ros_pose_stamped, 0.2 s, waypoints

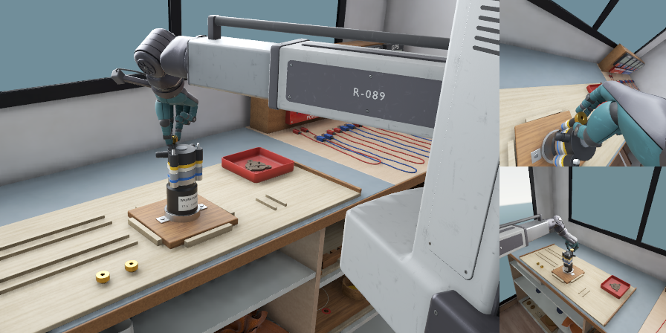R 657 339 199, 0 0 -100, 88 -47 0, 17, tips 14 32 121, 24 62 122, 6 65 122, -8 28 66, -17 31 57. Base. Camera -399 533 572, 87 -31 -38, -32 -95 3
pose: {position: {x: 0.6570, y: 0.3393, z: 0.1985}, orientation: {x: -0.858, y: -0.514, z: 0.000, w: 0.002}}
gripper: {position: 0.0166}
thumb: {thumb_x: 0.0141, thumb_y: 0.0323, thumb_z: 0.1212}
index: {index_x: 0.0237, index_y: 0.0625, index_z: 0.1223}
middle: {middle_x: 0.0060, middle_y: 0.0653, middle_z: 0.1222}
ring: {ring_x: -0.0076, ring_y: 0.0277, ring_z: 0.0655}
little: {little_x: -0.0168, little_y: 0.0309, little_z: 0.0572}
base: {forward: 0.0000, left: 0.0000, turn_left: 0.000}

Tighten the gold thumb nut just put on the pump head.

pose: {position: {x: 0.6589, y: 0.3397, z: 0.2003}, orientation: {x: -0.963, y: -0.270, z: -0.001, w: -0.002}}
gripper: {position: 0.0016}
thumb: {thumb_x: 0.0166, thumb_y: 0.0453, thumb_z: 0.1167}
index: {index_x: 0.0229, index_y: 0.0579, index_z: 0.1208}
middle: {middle_x: 0.0056, middle_y: 0.0602, middle_z: 0.1203}
ring: {ring_x: -0.0077, ring_y: 0.0288, ring_z: 0.0638}
little: {little_x: -0.0163, little_y: 0.0311, little_z: 0.0575}
base: {forward: 0.0000, left: -0.0002, turn_left: 0.000}
